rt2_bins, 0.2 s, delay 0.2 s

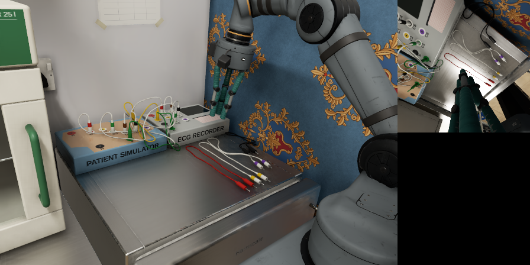R 560 -160 147, 12 12 -99, -25 -96 -15, 20. Camera -55 392 451, 72 -56 -41, -60 -80 5

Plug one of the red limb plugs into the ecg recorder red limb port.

0 103 132 116 120 152 117 216
